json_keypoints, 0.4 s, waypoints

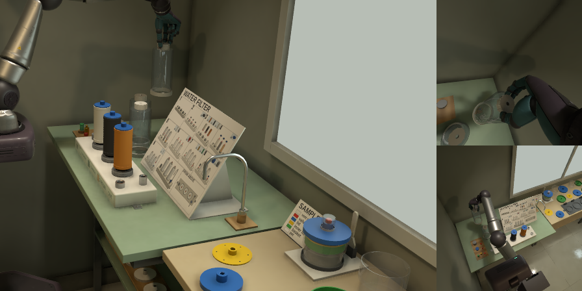R 645 127 371, 1 0 -100, 74 68 0, 34, tips 15 21 124, 23 70 125, 6 70 126, -10 43 56, -22 42 51. Base. Camera -124 -1733 744, 46 82 -35, 89 -46 8
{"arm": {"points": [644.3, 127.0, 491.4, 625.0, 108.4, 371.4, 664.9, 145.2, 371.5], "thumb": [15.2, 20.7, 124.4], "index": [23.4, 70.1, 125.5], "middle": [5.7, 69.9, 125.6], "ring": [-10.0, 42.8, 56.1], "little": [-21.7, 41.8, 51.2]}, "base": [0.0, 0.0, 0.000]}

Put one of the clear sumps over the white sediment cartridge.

{"arm": {"points": [598.6, 124.3, 565.6, 586.2, 109.8, 445.4, 612.0, 140.0, 445.7], "thumb": [16.3, 44.7, 118.4], "index": [22.0, 59.0, 122.6], "middle": [5.8, 57.9, 121.6], "ring": [-9.9, 42.5, 56.0], "little": [-21.2, 41.3, 51.6]}, "base": [0.2, -0.1, 0.000]}
